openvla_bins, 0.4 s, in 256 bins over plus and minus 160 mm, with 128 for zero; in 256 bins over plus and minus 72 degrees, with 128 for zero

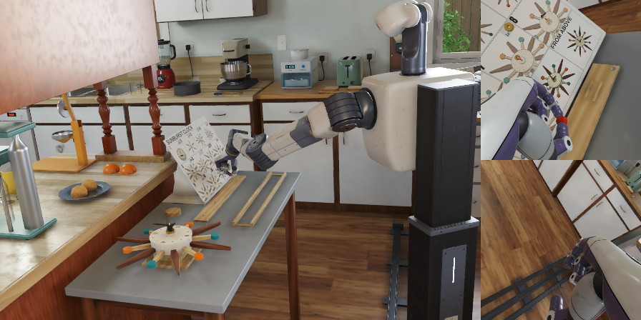R 671 -128 2146, 7 95 30, -28 -27 92, 27, tips 16 18 107, 16 76 107, 6 44 74, -10 41 66, -22 39 60. L -45 71 2252, 6 94 32, 59 23 -78, 2, tips 18 -34 106, 18 -58 108, 6 -44 63, -10 -41 57, -21 -41 52. Base. Camera 1593, -8 -95 -30

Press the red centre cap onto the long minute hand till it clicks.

128 128 128 128 128 128 70 128 128 128 128 128 128 128 128 128 128 128 128 128 128 128 115 76 83 128 128 128 0 128 128 128 128 128 128 128 127 128 128 127 127 128 127 127 128 128 128
